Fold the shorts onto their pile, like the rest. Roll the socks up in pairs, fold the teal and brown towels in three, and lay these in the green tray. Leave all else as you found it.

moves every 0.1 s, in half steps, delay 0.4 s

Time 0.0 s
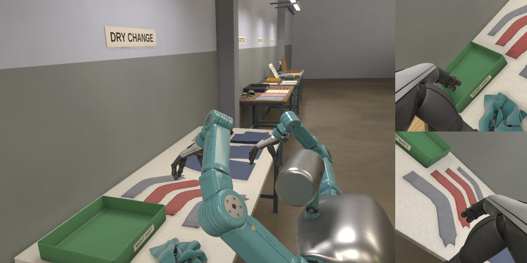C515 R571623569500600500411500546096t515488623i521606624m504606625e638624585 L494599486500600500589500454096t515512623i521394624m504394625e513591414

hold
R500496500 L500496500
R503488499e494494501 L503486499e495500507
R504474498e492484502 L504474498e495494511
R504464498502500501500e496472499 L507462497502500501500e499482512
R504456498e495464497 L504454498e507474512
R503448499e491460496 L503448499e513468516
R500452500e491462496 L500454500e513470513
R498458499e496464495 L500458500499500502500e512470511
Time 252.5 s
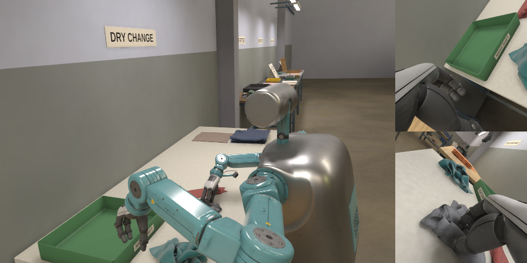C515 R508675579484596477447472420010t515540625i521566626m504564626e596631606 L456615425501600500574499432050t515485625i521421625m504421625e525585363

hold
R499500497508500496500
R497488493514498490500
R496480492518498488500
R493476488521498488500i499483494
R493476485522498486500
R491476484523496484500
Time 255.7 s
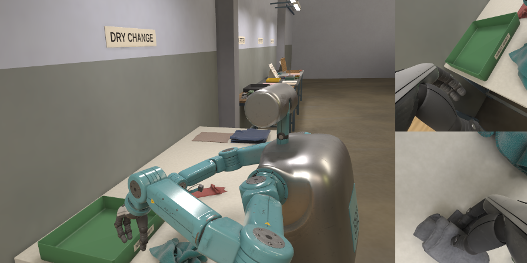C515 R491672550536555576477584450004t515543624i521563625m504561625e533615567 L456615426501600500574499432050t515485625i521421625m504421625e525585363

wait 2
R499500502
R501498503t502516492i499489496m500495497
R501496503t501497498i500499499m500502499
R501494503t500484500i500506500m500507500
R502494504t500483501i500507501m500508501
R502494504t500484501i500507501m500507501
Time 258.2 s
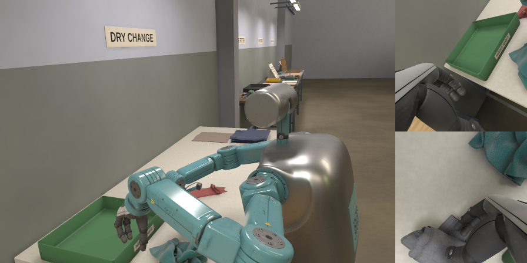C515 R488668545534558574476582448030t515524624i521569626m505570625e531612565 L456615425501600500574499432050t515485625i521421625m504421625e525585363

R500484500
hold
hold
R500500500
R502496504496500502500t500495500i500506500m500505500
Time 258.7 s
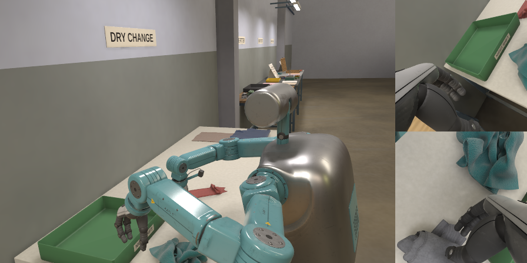C515 R487659543529572563470569434030t515524624i521569626m505569625e534605573 L456615426501600500574499432050t515485625i521421625m504421625e525585363

R506490509487500505500t500489500i500511500m500511500
R510486517479500510500t500484500i500516500m500515500
R511484520473498511500t500482500i500517500m500517500
R511484522469498513500t500482500i500517500m500517500
R513484523468498515500t500483500i500517500m500518500
R515488525465500515500t500484498i500512499m500516500
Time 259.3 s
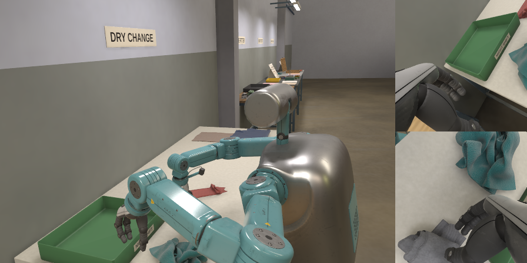C515 R488658544527576559468565431039t515520624i521574626m504574625e535605577 L456615425501600500574499432050t515485625i521421625m504421625e525585363

R515492525465500515500i500507499
R512496525465498515500i500504499
R513500523465498515500
R511504522467498513500
R510506521469498513500
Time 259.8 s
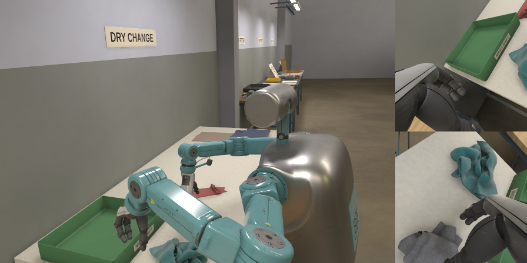C515 R490654548517590539463543417090t515495625i521600626m504599626e548609592 L456615426501600500574499432050t515485625i521421625m504421625e525585363

R508510517473498511500i500501500
R507512515476498510500
R505508511483500508500
R501504506491500503500
hold
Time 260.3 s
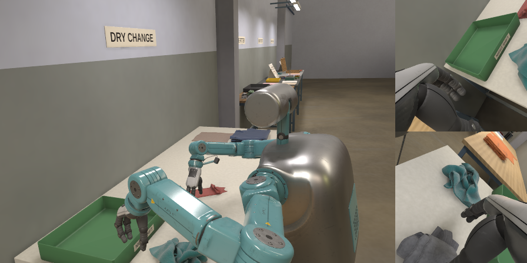C515 R493654553503600509461510408096t515488623i521605624m504606625e563617602 L456615426501600500574499432050t515485625i521421625m504421625e525585363

hold
hold
hold
hold
hold
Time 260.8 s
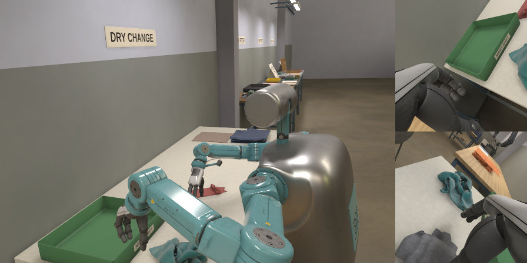C515 R494656555497600493462492408096t515488623i521604625m504606625e568622603 L456615426501600500574499432050t515485625i521421625m504421625e525585363

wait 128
R506490509500504500500t500511502i500494501m500494500 L504504522500504500500t500504500i500496500m500497500
R509480518501506498500t500517502i500489501m500489500e517482514 L507508546502510501500
R514476526501508498500t500516501i500490500m500488500 L509510562502514501500i500497500m500497500
R514474529500510500500t500511500i500494499m500488500 L510512567502514501500
R517472531500512500500t500510500i500493499m500488500 L512514574503516502500
R518472534500512500500t500506500i500490500m500488500 L513514580503518502500
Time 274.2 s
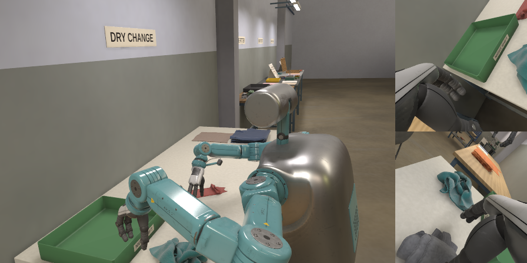C515 R495655556497600493460493409093t515493624i521600626m504603625e569621604 L456616429501600500572499431053t515487625i521419625m504419625e524585364

R518472537500512500500t500505500i500499500m499500500 L514516582503518502500
R519472540500512500500t501514499i500495500m500498500 L516520586503518502500
R522476542501514498500t500501500m500497500 L517520589505520503500
R524478543501514498500i500496500 L520522591505522503500
R524482546500516500500i500498500 L522524592503522502500
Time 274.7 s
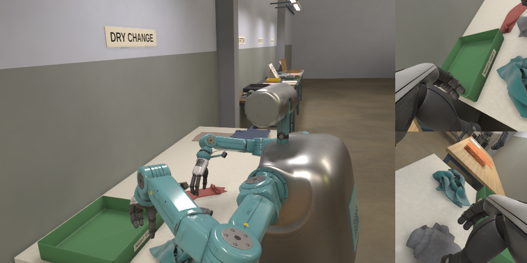C515 R499648565496600494451493413058t515511625i521585626m504584626e576617608 L459619448499600502561502421057t515489625i521417625m504417625e512586367

R525484549498518499500 L525526595503522502500
R528486551498520499500 L525526597505522503500
R530488552500522500500 L528528597505524503500e433530573
R530490555500522500500 L531528596504526501500e437532581
R530490555500522500500 L534528599504528501500e442536584
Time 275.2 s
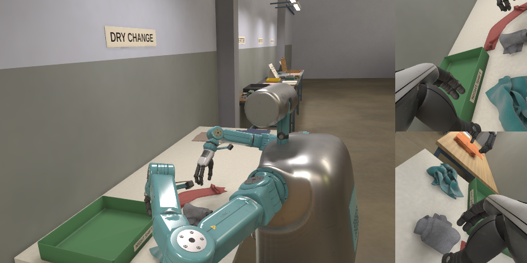C515 R505642575496600495441494419053t515513625i521582626m504581626e585613612 L464625470498600505547505412057t515489625i521417625m504417625e493593377

R530490555500522500500 L533530600504530501500e449538591
R530492555500522500500 L533530600504532501500e458536593
R530494555500520500500 L534532599504532501500e467534594
R529494554500520500500 L535534597504530501500
R527496550501520498500 L534534591504530501500
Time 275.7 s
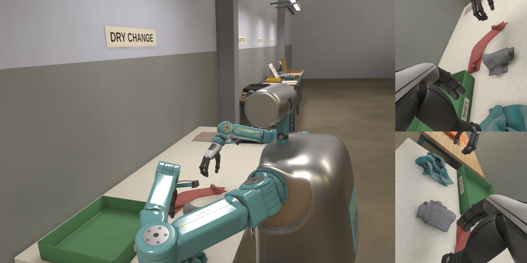C515 R513639590495600495425493434054t515512625i521581626m504581626e599610615 L473633499498600509523509403057t515489625i521417625m504417625e476602397

R525498549501522498500 L530536586506528502500
R522500546500520500500 L528538580507528500500
R521502544500520500500 L526540571504526501500
R519506540500518500500 L522542564503524499500
R518506537502518501500 L520546555503520499500
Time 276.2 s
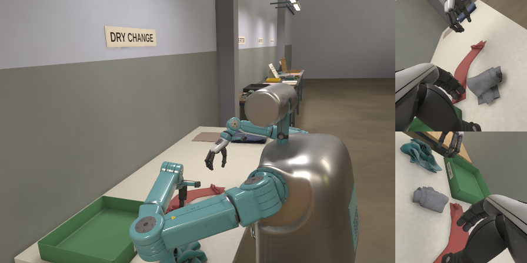C515 R520637603495600496415494448054t515512625i521581626m504581626e611606615 L481641522501599512497512401057t515489625i521417625m504417625e467611423

R515506535502516501500 L517550546503516499500
R515506532500516500500 L513552541502514501500
R511508530500514500500 L511554534502512501500
R512506525500512500500 L510548528502510501500e511516527
R507504515 L506530516
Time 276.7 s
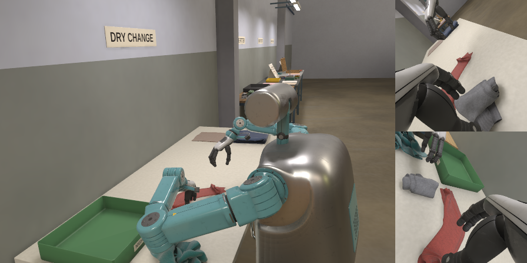C515 R526638615494600498406493466054t515512625i521581626m504581626e619603614 L488653542505599515473515405057t515489625i521417625m504417625e468619441

hold
L500502500
hold
hold
hold
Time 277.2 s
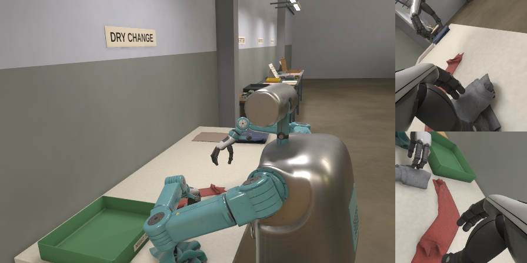C515 R529639621494600498403493475054t515512625i521581626m504581626e623601613 L491664549505599515465516408057t515489625i521417625m504417625e471624449

L499500497
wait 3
L502512501
L501526503
L501536503498500499500
L501540503
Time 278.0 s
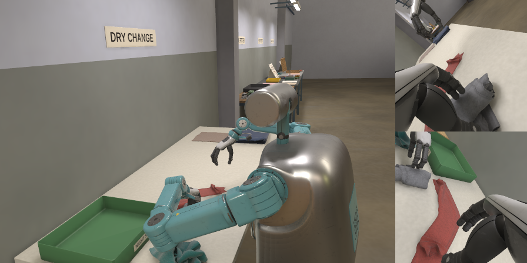C515 R529640621494600498403493475054t515512625i521581626m504581626e623601613 L491664549505599515465516408057t515489625i521417625m504417625e471624449

L501538503
L499532504
L499520502
hold
hold
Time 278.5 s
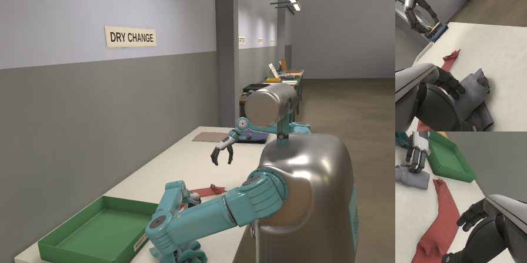C515 R529640621494600498403493475054t515512625i521581626m504581626e623601613 L491670549506599514465515407057t515489625i521417625m504417625e473627450

hold
L500514500t501495499i500505500m500505500
L499518502496500502500
L499518502t500495500i500505500
L499516502t500496500i500505500m500504500
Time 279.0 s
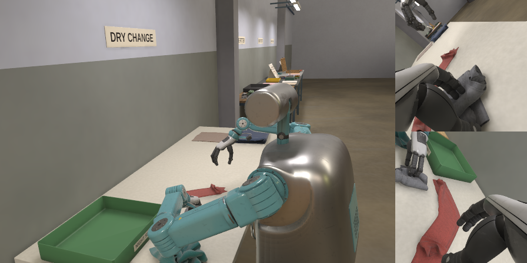C515 R529640621494600498403493475054t515512625i521581626m504581626e623601613 L491674550506599515465517408057t515489625i521417625m504417625e474629450

L500518500t500496501m500504501
L500518500t500496500i500505500m500504501
L500518500t500496500m500504501
L500518500t500496500i500504501m500504501
L498518499t500496500i500504501m500504501
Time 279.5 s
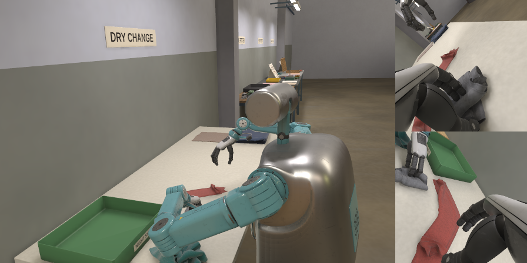C515 R529639621494600498403493475054t515512625i521581626m504581626e623601613 L491675551506599516465517408045t515483624i521423625m504423624e474630451

L498520499t500496500m500504501
L500520500t500496500i500505500m500505500
L500522500t500495500i500506500m500505500
L498522499t500495500m500505500
L498522499t500495500i500505500m500505500
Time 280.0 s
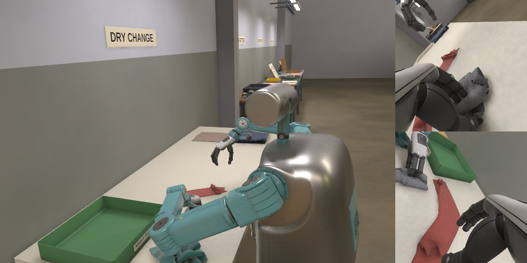C515 R529639621494600498403493475054t515512625i521581626m504581626e623601613 L492675552506598516465517408035t515478625i521427625m504427625e474630451

L498522499t500495500i500499500m500500501
L498524499t500495500
L498524499t500494499m500498500
Lt500494499
L500524500t500494500
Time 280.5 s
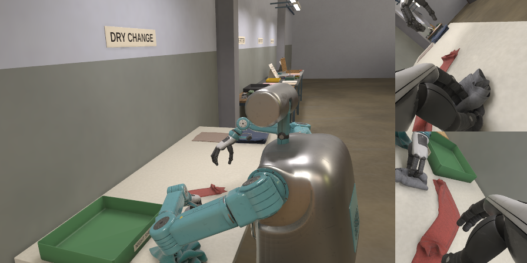C515 R529639621494600498403493475054t515512625i521581626m504581626e623601613 L492674553506598517465518408025t515473625i521433625m504432625e475630453

L501524503t500495500m500498501
Lt500495500
L500524500t500493499
L500524500t500493499
Lt500493499
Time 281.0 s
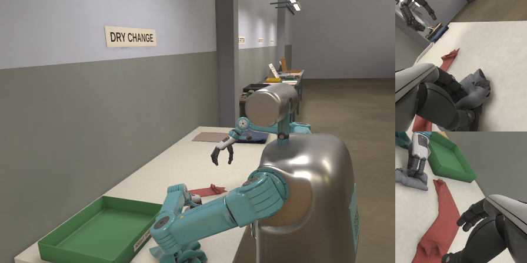C515 R529639621494600498403493475054t515512625i521581626m504581626e623601613 L492675554506598516465517408020t515468625i521432625m504432624e475630453

Lt500494499
Lt500494499
Lt501493498i499502500m500500501
Lt502482493i499509498m500504499
Lt503473488i499515496m500508499
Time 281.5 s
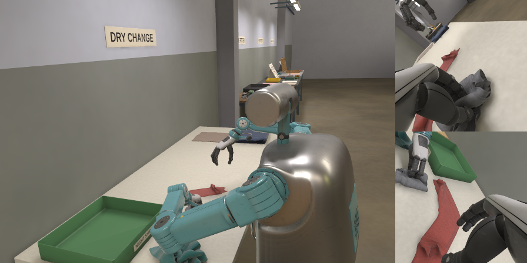C515 R529639621494600498403493475054t515512625i521581626m504581626e623601613 L492675554506599516465517408016t515463625i521432625m504431624e475630454

Lt503473487i499516496m500508499
Lt502477488m500507499
Lt502477488
Li500515495m500507498
hold
hold
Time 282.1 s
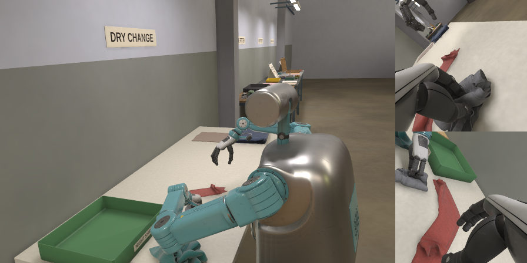C515 R529639621494600498403493475054t515512625i521581626m504581626e623601613 L493675555506599516465517408005t516455623i521435624m504433624e475630454

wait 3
L498506499497500501500
L500486500501500498500
L501466503505498496500
L501446506509494497500m501507498
L501436503512486496500
L498432499514480497500e487484477
L497434498514476497500
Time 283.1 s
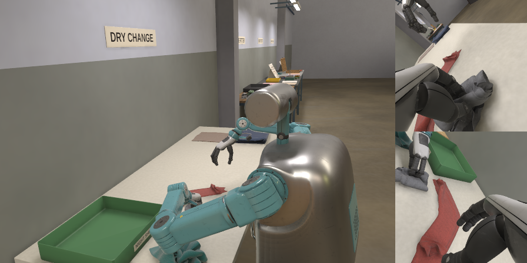C515 R528640621494600498403493475054t515512625i521581626m504581626e623601613 L493672555507598517466519408004t516454623i521436624m504434624e475630454

L497438498511476498500
L495446497511480498500
L495456497508484498500
L497476498506490499500
L498492499
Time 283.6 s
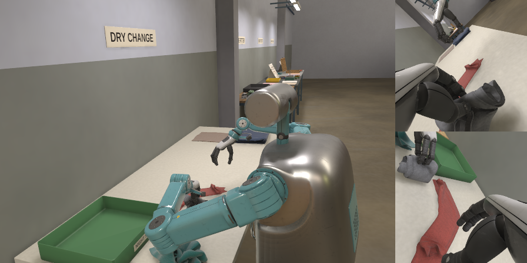C515 R529639621494600498403493475054t515512625i521581626m504581626e623601613 L492655555505595530481530406004t516454623i521436624m504433624e472626449

L500500500
hold
hold
hold
hold
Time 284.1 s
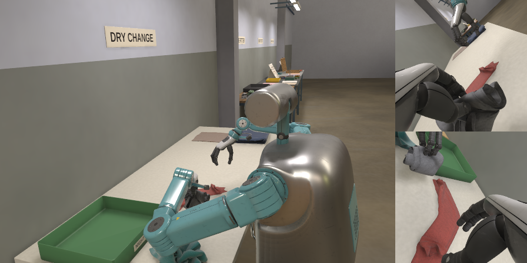C515 R529639621494600498403493475054t515512625i521581626m504581626e623601613 L491648555503594535491535407004t516454623i522436624m504433624e472626447

L502502501
hold
hold
hold
hold
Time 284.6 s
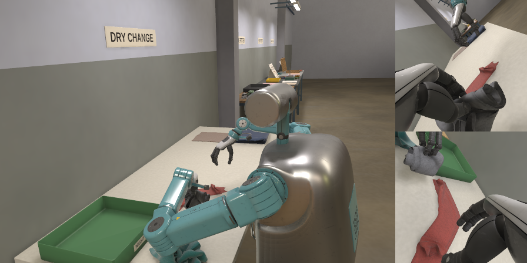C515 R529639621494600498403493475054t515512625i521581626m504581626e623601613 L491648555503594535491535407004t516454623i522436624m504433624e472626447

hold
hold
hold
hold
hold
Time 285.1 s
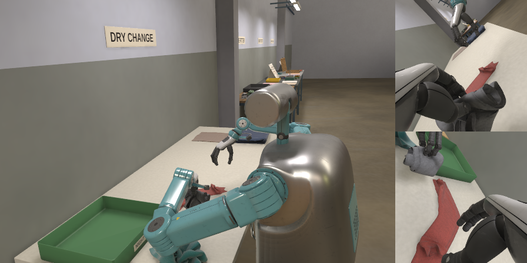C515 R529640621494600498403493475054t515512625i521581626m504581626e623601613 L492648555503594535491535407004t516454623i522436624m504433624e472626447

L486492488500492500500
L474482477503484499500
L467476470503480499500
L464476468503478499500
L459474467504474501500
L455474467504472501500
L452478464503472502500
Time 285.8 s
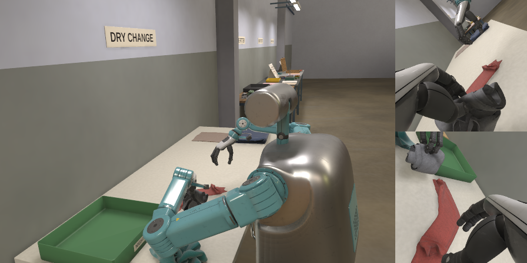C515 R529640621494600498403493475054t515512625i521581626m504581626e623601613 L490647554502594535494535407004t515454623i522436624m504433624e471626444

L448482462502472501500
L444488462503470499500
L439494461503472499500e500496464
L436498459502474501500e502492462
L432498458501474503500e502492462
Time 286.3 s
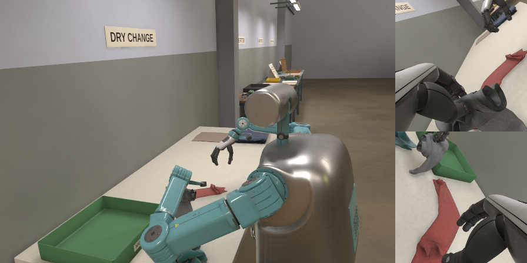C515 R529640621494600498403493475054t515512625i521581626m504581626e623601613 L477639544492592538518539410004t515454623i522436624m505433625e471626436

L428500456502474501500
L424502455500472500500
L421500456500472500500
L421500456499472502500
L418500456501472503500
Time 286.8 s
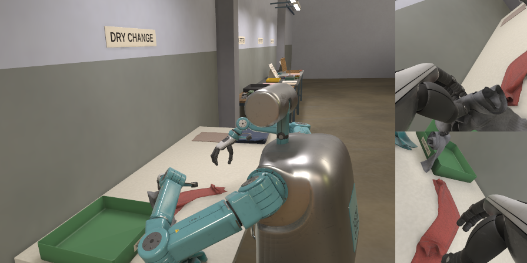C515 R528639621494600498403493475054t515512625i521581626m504581626e623601613 L462637535483591537538541417004t514454622i522436624m505433625e471625426

L416500459502472501500
L414500466502472501500
L415500468499472502500
L416500474499474502500e492490512
L416500481502476501500
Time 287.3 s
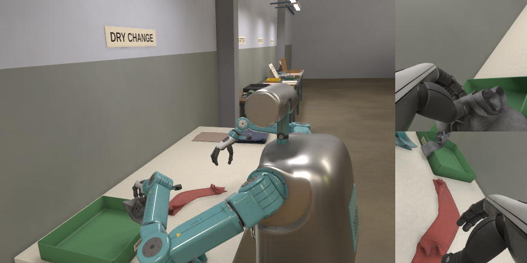C515 R529640621494600498403493475054t515512625i521581626m504581626e623601613 L439638521473591532559541431004t513454622i522437624m505433625e472624419

L414506487502478501500
L411510492501482503500
L409516495501484503500
L407522497501484503500
L411528499501484503500
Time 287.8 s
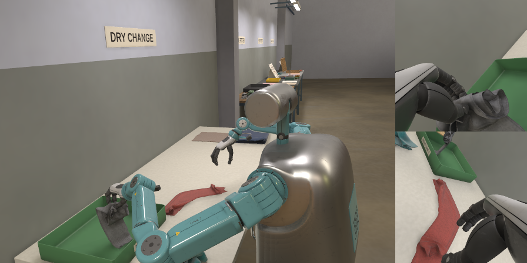C515 R529640621494600498403493475054t515512625i521581626m504581626e623601613 L418638514466591525572542445004t512454622i522437624m505433625e471622420

L416530503501484503500
L426532505501486503500
L435534506501486503500
L447540507501490503500
L453544509501494503500
